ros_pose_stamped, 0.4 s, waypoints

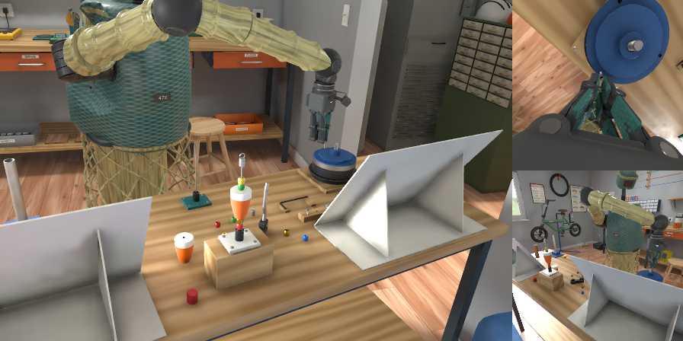R 585 354 115, 0 0 -100, 31 -95 0, 7. Camera 1502 -578 613, -72 54 -44, 58 81 5
pose: {position: {x: 0.5852, y: 0.3543, z: 0.1154}, orientation: {x: -0.987, y: -0.158, z: -0.002, w: 0.002}}
gripper: {position: 0.0065}

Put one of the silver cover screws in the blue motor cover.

pose: {position: {x: 0.5854, y: 0.3543, z: 0.1133}, orientation: {x: -0.987, y: -0.158, z: -0.002, w: 0.002}}
gripper: {position: 0.0003}
